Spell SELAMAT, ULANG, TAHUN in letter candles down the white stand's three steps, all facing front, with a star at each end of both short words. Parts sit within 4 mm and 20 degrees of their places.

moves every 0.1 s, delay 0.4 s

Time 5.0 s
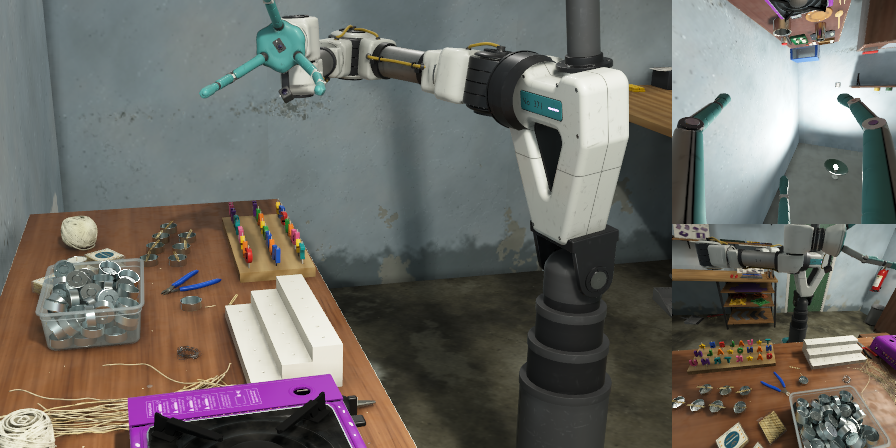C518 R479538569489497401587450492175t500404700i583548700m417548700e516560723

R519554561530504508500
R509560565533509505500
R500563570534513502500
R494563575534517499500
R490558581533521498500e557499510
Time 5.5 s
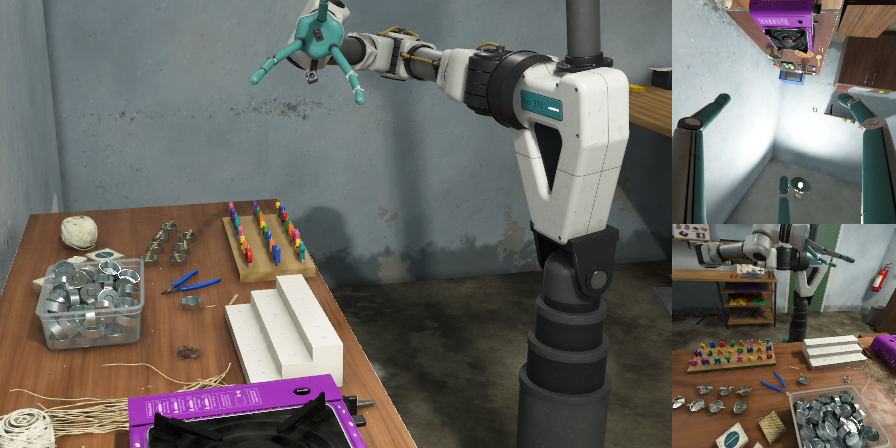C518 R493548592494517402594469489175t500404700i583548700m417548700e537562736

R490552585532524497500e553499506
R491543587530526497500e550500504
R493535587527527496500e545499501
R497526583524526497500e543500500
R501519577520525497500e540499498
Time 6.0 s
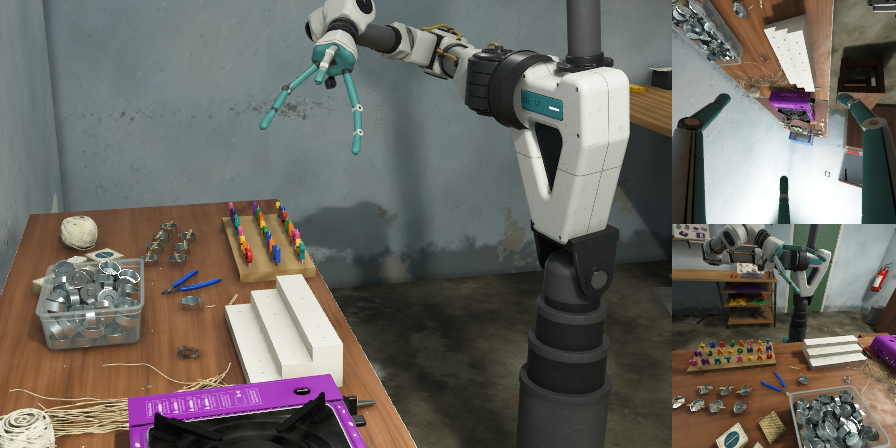C518 R491577625474559424588483456175t500404700i583548700m417548700e563562743

R504513569517523498500e534499496
R506508560514521498500e530498496
R507504551512518499500e525500496
R507502542510515499500e521500497
R507501532508512499500e515499497
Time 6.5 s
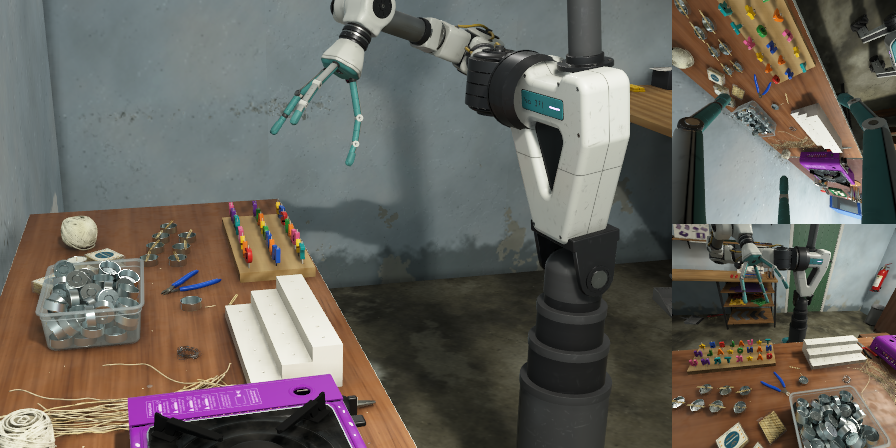C518 R488593666455582466562501422175t500404700i583548700m417548700e585562744

R505500522505508499500e512500498
R504499512503505500500e508500498
hold
hold
hold
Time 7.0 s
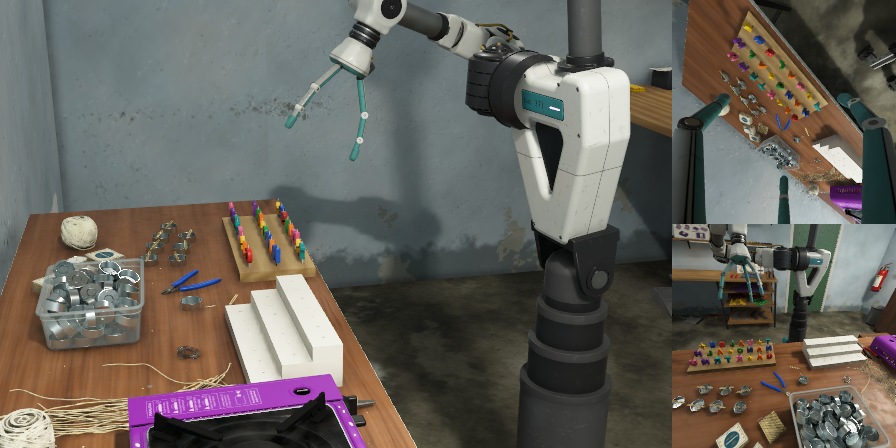C518 R490595685451586487544512411175t500404700i583548700m417548700e593562742

hold
hold
hold
R502498498
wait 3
R501505499t500502500i498499500m502499500
R501514499t500508500i493496500m507496500
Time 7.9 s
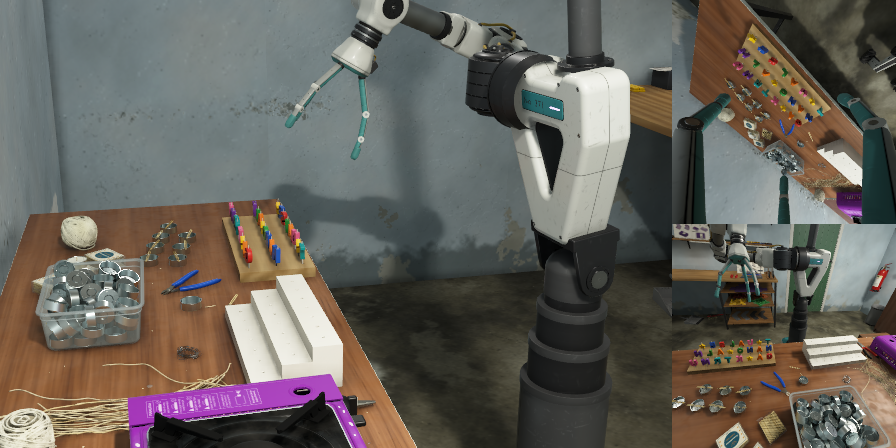C518 R490595687451587489542513410175t500404700i583548700m417548700e594562742

R501528499t500512500i490494500m510494500
R501537499t500511500i490494500m510494500e513507496
R502534499t500511500i491495500m509495500
R501525499t500511502i486492503m514492503
R501526499t500500499i500500499m500500499
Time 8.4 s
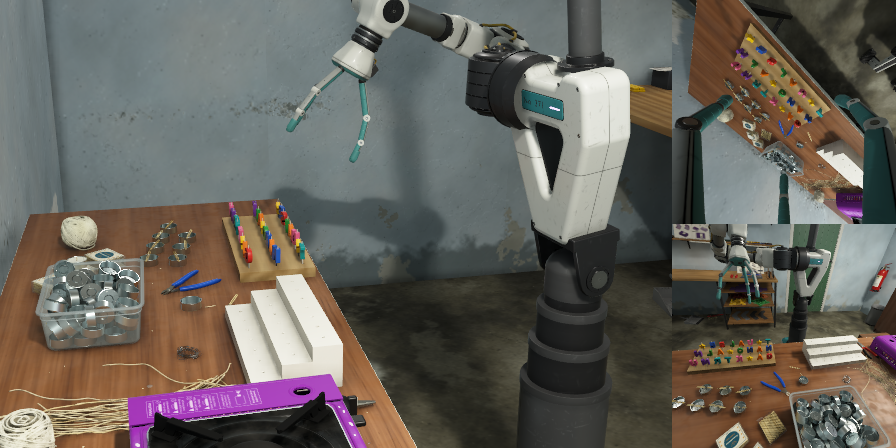C518 R490597686451587489543513410167t500410700i578545700m422545700e595562742

R501533499t500503500i496498500m504498500
R501534499t500519500i477487500m523487500
R502528499t500500499i501501499m499501499e506504498
R501518499t500493499e504504499
R501510499e502503499
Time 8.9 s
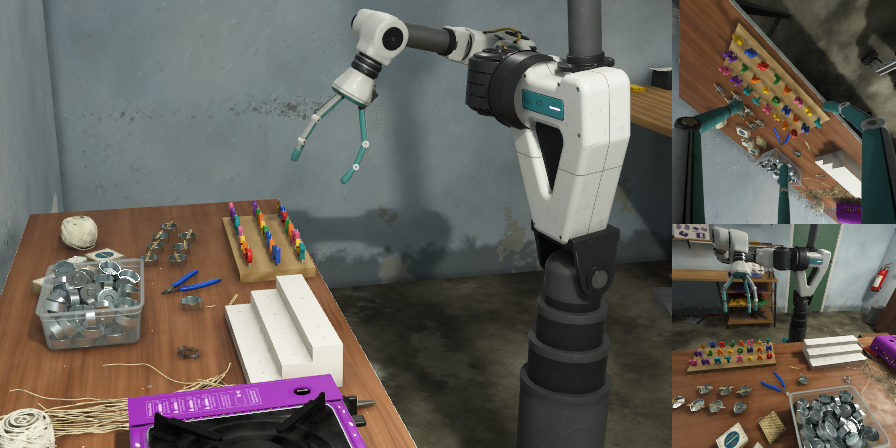C518 R490613686451586489543513410140t500423700i565538700m434538700e600564741

R501504499e501502499
R501501499
hold
hold
hold
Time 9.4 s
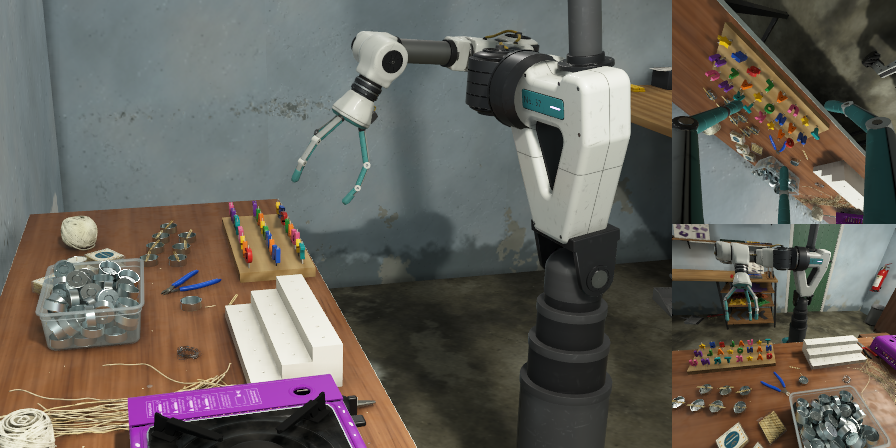C518 R490621686451586489542513410140t500424699i566538699m434538699e602565740

R498499492501496499500t500506500i495497500m505497500
R496499487501493498500t500511500i490494500m510494500
R495499485501491498500t500512500i489493500m511493500
R495499488501490499500t500512500i489493500m511493500
R497498490500490499500t500512500i489494500m511494500
R497498491500489499500t500512500i489494500m511494500
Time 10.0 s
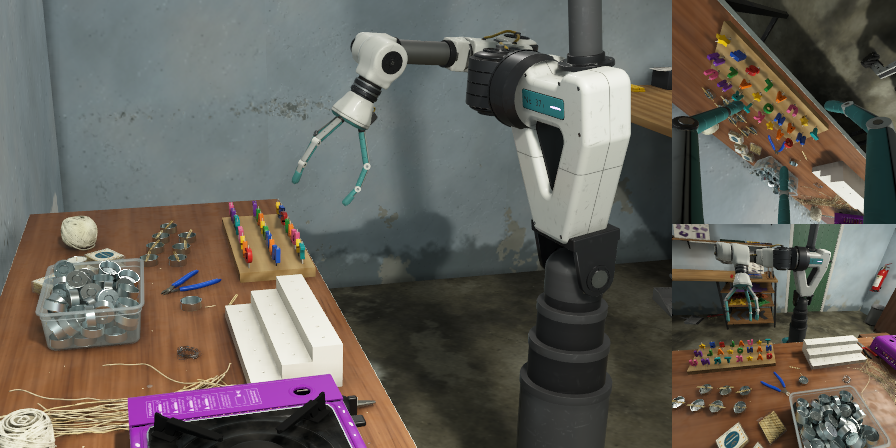C518 R490622685452587488546513412129t500430699i561535699m439535699e599565741

R497499492501489498500t500512500i489494500m511494500
R497499492501488498500t500512500i489494500m511494500
R497499492501487498500t500512500i490494500m510494500
R497498492501486498500t500512500i490494500m510494500e488503502
R497498492501485498500t500512500i490494500m510494500e487503502
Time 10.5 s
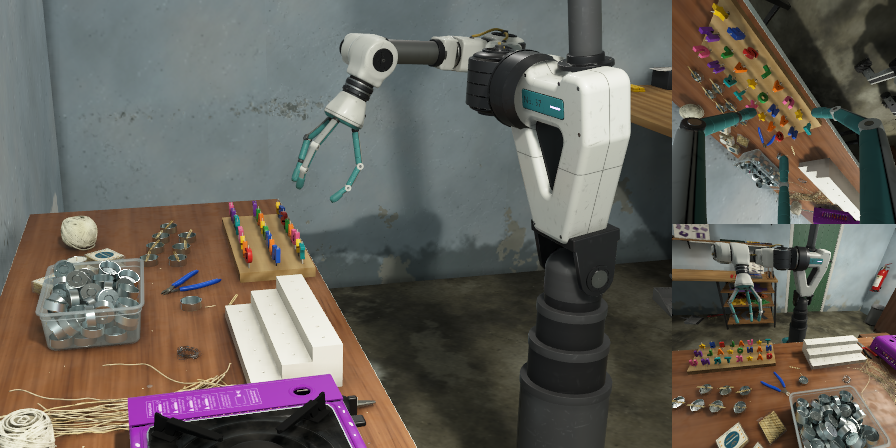C518 R488622680456588482557512419092t500448699i545526699m455526699e595564742

R497499492501485498500t500512500i490494500m510494500e484504501
R497500492501484498500t500512500i490494500m510494500
R497501492501484498500t500501500i499499500m501499500
R497502493501484498500t500511497i486492496m514492496
R497502493501484497500t500503500i498499500m502499500
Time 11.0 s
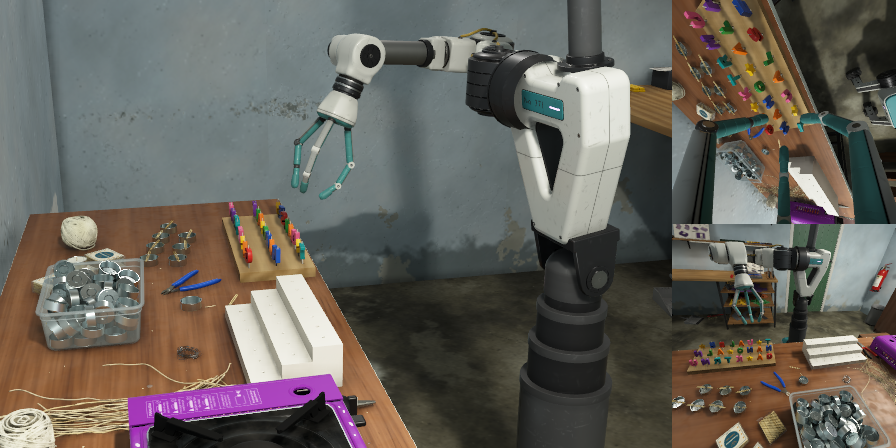C518 R487622677464590475574511434049t500470700i527516699m473516699e587564743

R497503493502484498500i498499501m502499501
R497503493501484498500t500510497i487493496m513493496
R498504494501484498500t500500501i500500501m500500501
R498504494501484498500t500497501
R498505495502485498500
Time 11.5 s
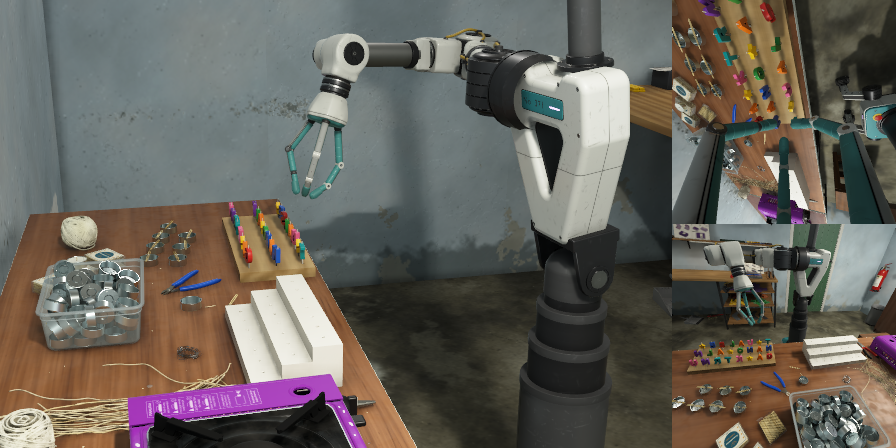C518 R486623673474591469588509454030t500479699i518511699m481511699e579564744

R498506495501485498500
R499507496501486498500e484503499
R499507497501486498500
R499506497501487498500
R499506497501488498500
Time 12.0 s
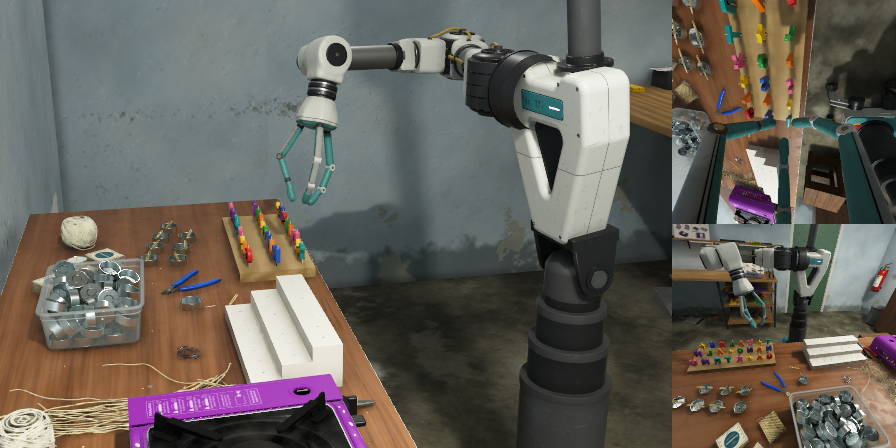C518 R485625671483593466596507473029t500479699i518510700m482510700e573563744

R499507497501489498500
R500507497501490499500
R500507498501491499500
R500507498501492499500
R500507498501493499500
